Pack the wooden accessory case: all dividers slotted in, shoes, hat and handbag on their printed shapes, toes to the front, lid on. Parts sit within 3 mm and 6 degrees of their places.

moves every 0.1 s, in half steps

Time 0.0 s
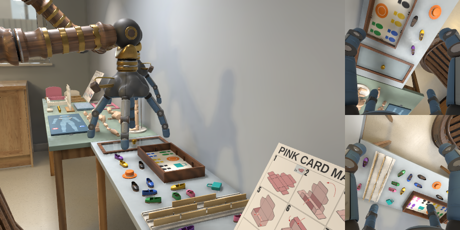C512 R469561478500600500496500600195t500390679i609500679m500609679r391500679e374496435 L459557600500600500505500400195t500610679i610500679m500390679r390500679e382494672

R497498501t500501500i498500500m500498500r502500500 L497498501
Rt500505501i492500502m500492502r508500502
Rt500528508i482500505m500482505r518500505
Rt500528508i482500505m500482505r518500505
Rt500528506i482500504m500482504r518500504
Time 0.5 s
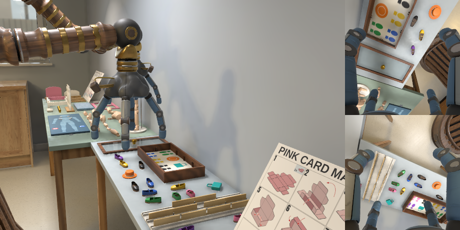C512 R469561478500600500496500600162t500413686i595500683m500595683r405500683e374496435 L458557600500600500505500400195t500610679i610500679m500390679r390500679e383494672

Rt500533501i482500503m500482503r518500503
Rt500537496i482500502m500482502r518500502
Rt500536493i483500501m500482501r517500501
Rt500534488i484500501m500482500r516500501
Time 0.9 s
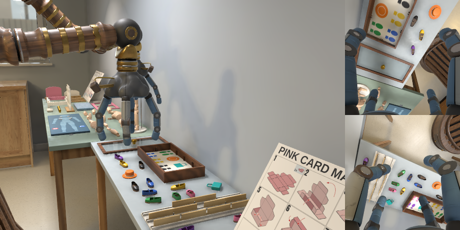C512 R469561477500600500496500600098t500456684i573500686m500573686r427500686e374496435 L458557600500600500505500400195t500610679i610500679m500390679r390500679e383494672

Rt500532485i486500501m500482499r514500501
Rt500529484i487500500m500482498r513500500
Rt500523487i486500500m500482498r514500500
Rt500519489i487500500m500482497r513500500
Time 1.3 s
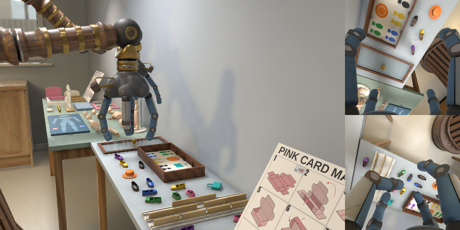C512 R469561477500600500496500600038t500494666i557500687m500551684r443500687e374496435 L458557600500600500505500400195t500610679i610500679m500390679r390500679e383494672

Rt500517489i487500499m500483496r513500499
Rt500518485i487500499m500483495r513500499
Rt500519476i487500498m500483494r513500498
R496496502t500518480i487500498m500484493r513500498
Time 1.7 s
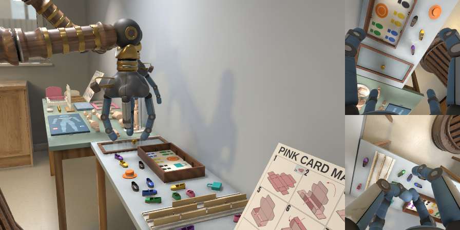C512 R469561477500600500496500600000t500514651i543500686m500533680r457500686e374496435 L458557600500600500505500400195t500610679i610500679m500390679r390500679e383494672

Rt500516479i487500498m500484493r513500498
Rt500510483i487500497m500485492r513500497
R496498502t500505489i487500497m500485491r513500497
Rt500502493i487500496m500486490r513500496
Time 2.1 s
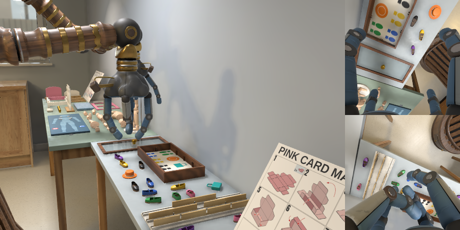C512 R469561478500600500496500600000t500533623i526500683m500511670r474500683e373496435 L458557600500600500505500400195t500610679i610500679m500390679r390500679e383494672

R497498501i489500496m500486490r511500496 L495498504
R496494495500506500500m500487489 L489496510501498498500
R495492490500514500500t500501500m500488489 L482492517503496495500
R492488481500522500500m500488489 L468488530504494493500
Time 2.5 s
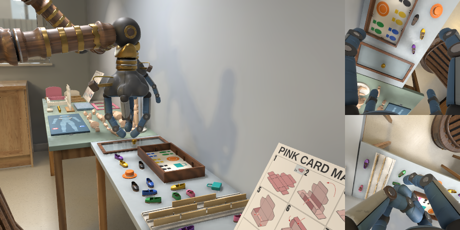C512 R469560477500600500499500600000t500534620i515500679m500501661r485500679e373496435 L457557602501600501506501400195t500610679i610500679m500390679r390500679e380494674

R490482473500530500500t500501502m500488488 L455482543506494490500
R486478466500540500500m500489488 L442478558510490487500e440506546
R484474460498548499500m500489488 L430472570511488486500e434494559
R485472451498556499500m500489488 L423470577512486484500e425484569
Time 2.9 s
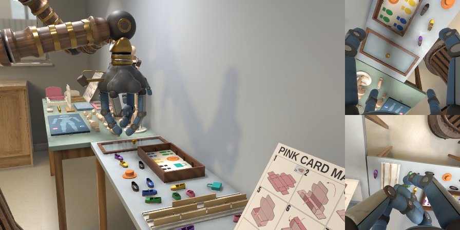C512 R467556470500600501525499597000t500534618i515500679m500497654r485500679e368499435 L447552612510599507512505401195t500610679i610500679m500390679r390500679e366496684

R485470447500560500500t500500504m500490488 L419470584513486482500e415482568
R485470444499562502500m500490488 L422468591513484482500e404480566
R485468444499564502500t500500502m500490487e492502498 L426466596511484481500e399474563
R483468443499564502500m500490488e491486476 L432466601512484479500e393464562
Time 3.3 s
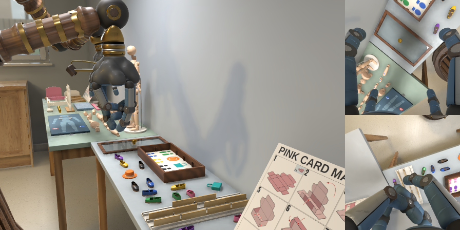C512 R463549456500600500571500571000t500533618i515500679m500494648r485500679e363501435 L429544634526595518526511404195t500610679i610500679m500390679r390500679e343491700

R483468443499562502500m500491487e491466453 L437466605513484478500e390456558
R485470447500558500500t500501503m500491487e493458446 L445466607511484478500e386450550
R487474452500552500500t500501504m500491487e493462454 L451468608511486478500e382446541
R489478461500542500500t500501505m500492487e495466462 L457470602511486478500e386448530
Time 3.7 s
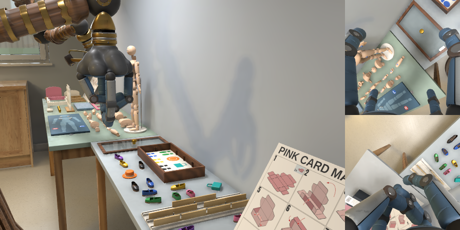C512 R460543445500600500594500533000t500534616i515500679m500493643r485500679e360494425 L418537658540587529539513409195t500610679i610500679m500390679r390500679e316480711

R493482470500534500500m500492487e496470467 L462472594508488479500e395452519
R494488480500524500500m500492487e500476477 L470476577506490483500e412458510
R494492487500514500500e500482484 L476482560506492487500e443448517
R497494493500506500500t500500504m500492487 L484488542503496490500e477444523
